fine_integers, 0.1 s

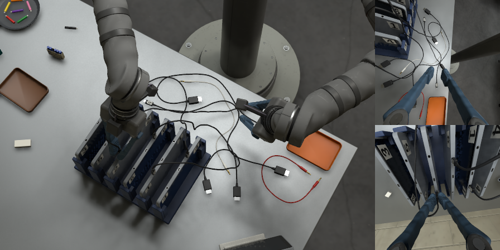R 767 -78 1018, 34 -6 -94, 16 99 0, 5. L 555 187 1006, -30 -43 -85, -95 20 24, 20. Camera 1143 287 2444, -33 -15 -93, -37 93 -2
76714,-7789,101786,2289,27833,-415,476,55460,18686,100550,16940,-19640,1818,2036

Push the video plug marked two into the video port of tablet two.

76713,-7792,101186,2286,27827,-412,0,55465,18677,100553,16946,-19641,1817,2036
